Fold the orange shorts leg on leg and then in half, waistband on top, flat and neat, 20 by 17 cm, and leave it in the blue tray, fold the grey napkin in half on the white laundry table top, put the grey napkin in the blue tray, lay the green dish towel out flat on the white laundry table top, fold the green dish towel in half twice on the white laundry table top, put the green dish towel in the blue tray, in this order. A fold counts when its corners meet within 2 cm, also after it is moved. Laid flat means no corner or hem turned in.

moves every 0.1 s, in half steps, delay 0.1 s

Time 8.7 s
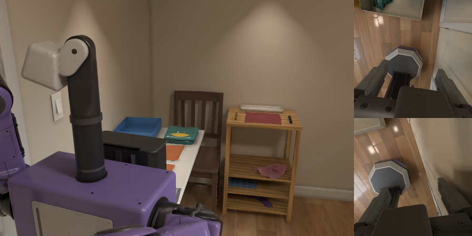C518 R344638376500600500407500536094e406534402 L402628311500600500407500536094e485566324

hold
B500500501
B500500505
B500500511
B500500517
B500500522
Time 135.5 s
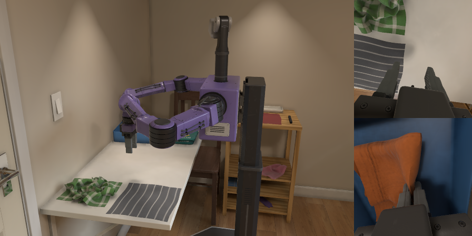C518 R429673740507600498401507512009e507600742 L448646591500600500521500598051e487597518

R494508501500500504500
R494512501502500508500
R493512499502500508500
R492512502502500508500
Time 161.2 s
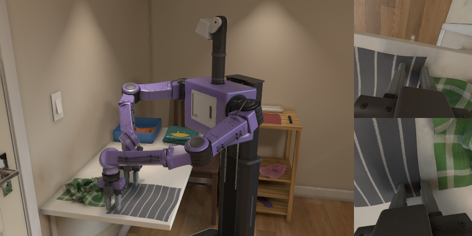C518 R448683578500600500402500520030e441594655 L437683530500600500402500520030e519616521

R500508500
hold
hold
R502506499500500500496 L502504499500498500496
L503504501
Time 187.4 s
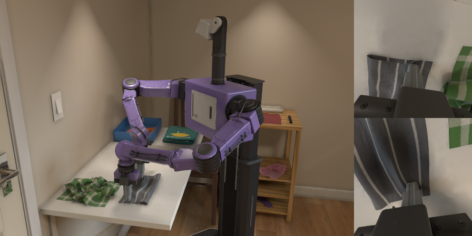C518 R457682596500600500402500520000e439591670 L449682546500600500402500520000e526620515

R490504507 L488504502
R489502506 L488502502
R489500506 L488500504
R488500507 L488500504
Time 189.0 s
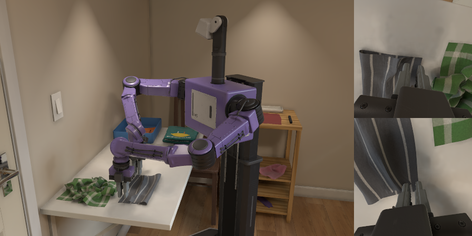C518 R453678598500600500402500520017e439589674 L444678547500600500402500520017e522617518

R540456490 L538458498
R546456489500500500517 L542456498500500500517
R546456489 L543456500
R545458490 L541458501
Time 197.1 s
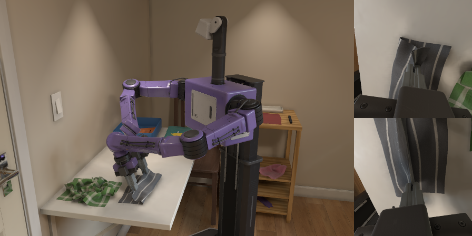C518 R463674592530595493407531519002e439593674 L455674553530595494407531519002e515610524

R489500501502500499540 L490500503498500501540
R490498503502500499540 L490498503498500501540
R492496502501500502540 L493496504500500500540
R494494501501500502524 L495494503501500502534
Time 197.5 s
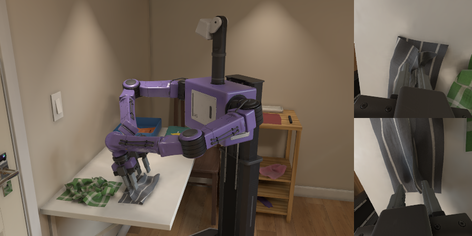C518 R462674592530595493407531519035e439593674 L454674554530595494407531519017e514610526

R497494499500500504500e500500500 L496494502500500504500
R497494499501500506500 L498494501501500506500
R503490501503500510500 L501490497503500510500
R507482505504500516500 L506482495504500516500
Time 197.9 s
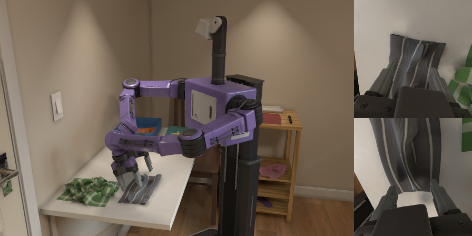C518 R461673592529596494406529519066e439592674 L453673554528596494406529519066e514610525

R515472508506500524500 L512472489504500525500
R519464510506500529500 L515466485506500529500
R521462509505500531500 L515462485507500530500
R519462510507500530500e505456479 L515462485507500530500
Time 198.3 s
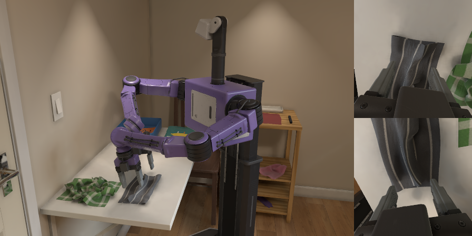C518 R462669593517599496404517520066e440587673 L454669553517599496403517520066e520610517

R516468510505500527500 L512466489505500527500e552512457
R510478506505500518500 L510478493
L504490495502500508500
hold
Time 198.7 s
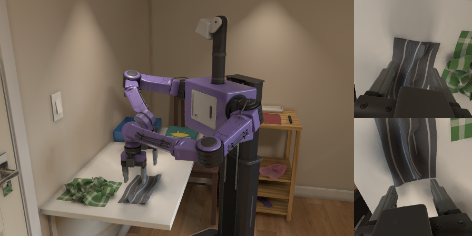C518 R465664595501600499402501520066e440580670 L456664551501600500402501520066e529612509

L498500501
hold
hold
R498510496500512500490 L493516495500500500488
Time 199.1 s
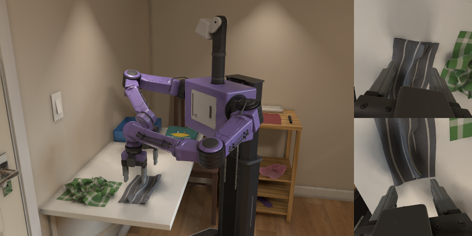C518 R465663595500600500402500520066e440579670 L456663551500600500402500520066e529612509

R495522494500524500480 L485534490500500500477
R490532494500534500500 L478548484
R490534494500538500491 L476550481500500500488
R490532494500538500500 L476548481
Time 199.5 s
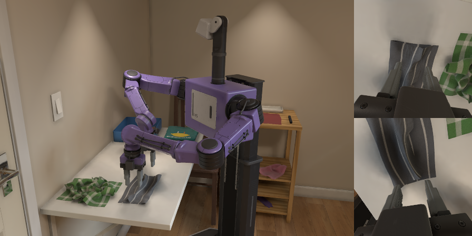C518 R465666594500600500405500531046e440580668 L454668549500600500402500520043e529614510

R492532493500538500490e498516488 L480546483
R492532493500538500500 L485542490
R490532494500536500500 L493536495
R494532497500526500500 L497532499
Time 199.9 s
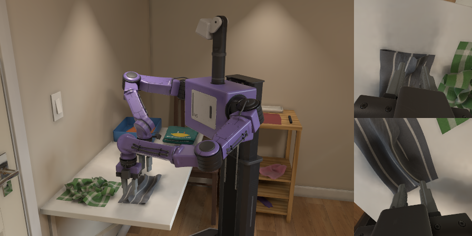C518 R463672593500600500414500551027e440582666 L451676546500600500402500520031e528617512

R496532497 L500528500
R500532500498504501500 L500520500
R500532500 L500516500
R500526500 L500512500
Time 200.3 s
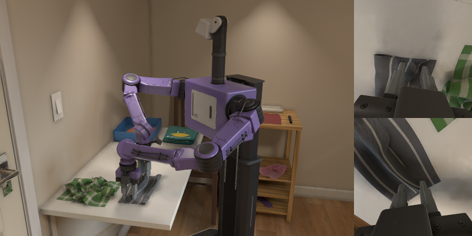C518 R462678592500600500421500561027e440584664 L451681546500600500402500520031e528619514

R500518500 L500510500
R500514500e499514498 L500510500
R500512500 L500508500e502510504
R500512500 L500506500
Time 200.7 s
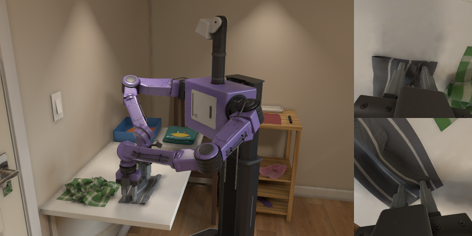C518 R462681592500600500421500561027e440586663 L450683546500600500402500520031e528620514

R500510500
hold
hold
hold
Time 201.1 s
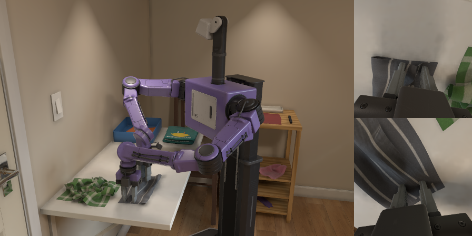C518 R462683592500600500421500561027e440588663 L450683546500600500402500520031e528621514

hold
R498504501500500500506 L500504500500500500503
R496504502500500500511 L498504501500500500507
R494504505 L496504500
R492504506500500500506 L496504500500500500503
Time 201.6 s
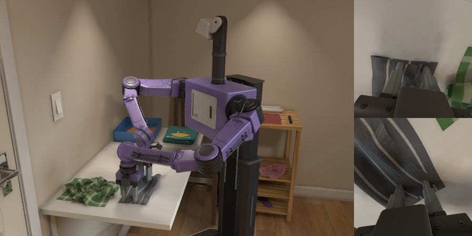C518 R462683592499600500421500561038e440588663 L450683546500600500402500520038e528621514

R490504507 L494504501
R492504506500500500506 L494504501500500500503
R492504506
R492504506500500500506 L496504500500500500504
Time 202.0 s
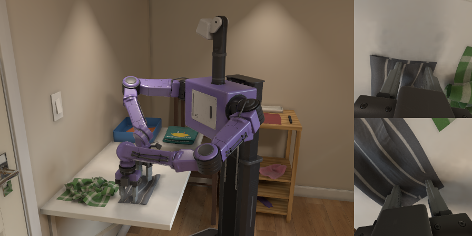C518 R461683593499600500421500561049e440588664 L450683546500600500402500520044e527621515

R492504506 L494504501
R492504506502500499506 L494504501500500500503
R492504506 L494504501
R492504506 L494504501
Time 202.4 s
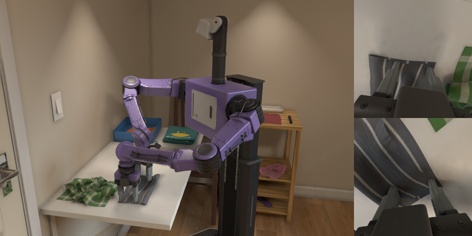C518 R460683594499600500421500561060e440588665 L449683547500600500402500520051e526621515

hold
R495504503
hold
R496504502
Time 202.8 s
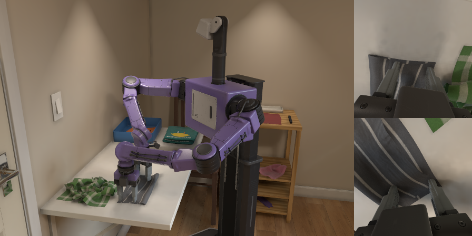C518 R459683595500600500421500561061e440587665 L448683547500600500402500520051e526621516

hold
R496502502 L497502499
R496496502 L497496499
R498488501 L497488499
R498482501 L500482500
R503478501500498500500 L503476501500500500503
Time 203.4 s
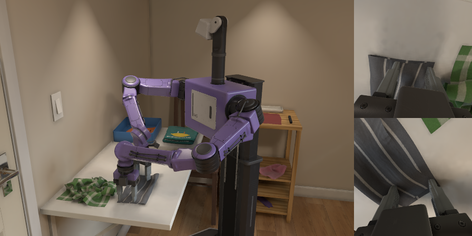C518 R459682595500600500421500561061e440587666 L448682547500600500402500520051e526620516

R504472500500488500500e500492509 L510466502500500500503
R508466498500476500497 L514456506
R510462497500466500500 L517448507
R512460498500462500500 L520446508
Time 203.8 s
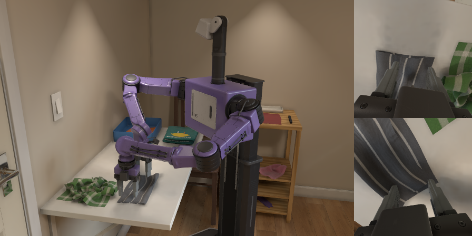C518 R459677595500600500416500554058e440585667 L449676547500600500402500520054e526618514

R512460498500462500500 L522448507
R512458498500462500500e502488508 L522450507500500500503e508484485
R512460498500462500500 L514466506
R512462498500464500500 L509482504
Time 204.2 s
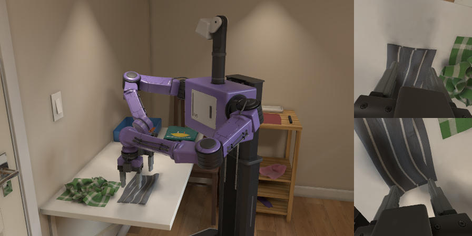C518 R462670594500600500406500534058e440582668 L453667548499600500402499520057e528614511

R507474496500474500500 L503494501
R504486498
hold
hold
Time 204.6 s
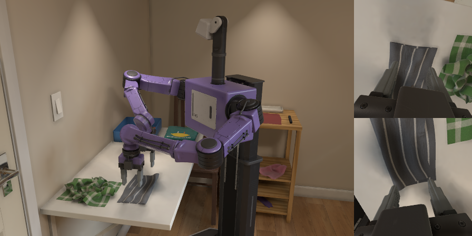C518 R463666594500600500402500520058e440580669 L454666549500600500402500520057e528613510

hold
R496504500500514500497 L506504499500500500497
R490506498500528500500 L513508495
R487508498500538500500e500502496 L519512490
R486508499500542500500 L521512489
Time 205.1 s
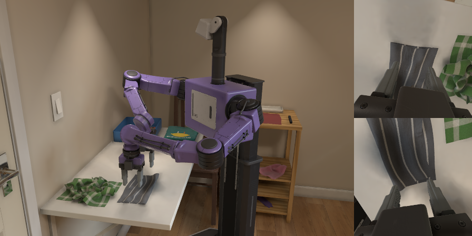C518 R462666594500600500403500526055e440580669 L454666549500600500402500520054e529614510

R486508499500542500500 L519512490
R484508499500542500497 L520512492
R485508497500542500500 L519512490
R485508497503542501500 L521512489500500500497
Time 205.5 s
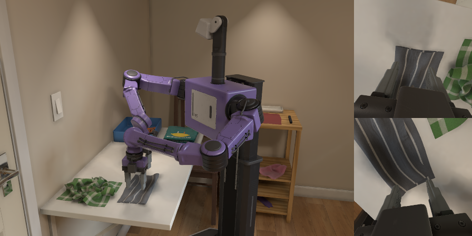C518 R460668594500600500413500549052e440580668 L458669547500600500402500520054e532615508

R485508497503542501500e501498493 L521512489
R486508499500542500497e501500497 L522512491
R486508499500542500500e500500500 L519512490
R486508499500542500500e501496497 L519512492
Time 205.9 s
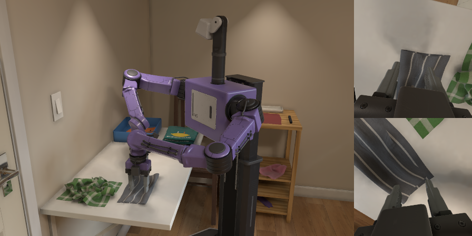C518 R457669593500600501426499567049e441579667 L461670545499600500402499520051e536616505

R486508499501542502500e501498493 L512508493
R487508498501542502500
R486508496501542502500
R485508497500542500497
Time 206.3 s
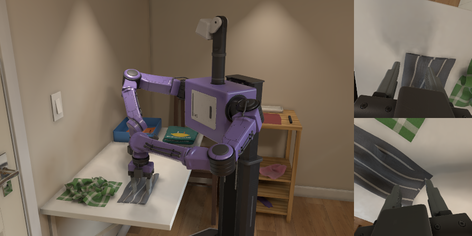C518 R455671593500600502447498585049e441578666 L464672544500600500402500520051e538616504

R484508499500542500500 L501500502
R486508499500542500500e500502496
R486508499500542500500
R486508499500542500500
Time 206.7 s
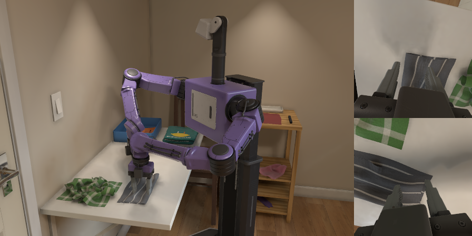C518 R452672592500600502470498595046e441577665 L464672544500600500402500520051e538616504

R486508499500542500500
R485508497501542502496
R485508497501542502500
R487510498501538502500e501500493
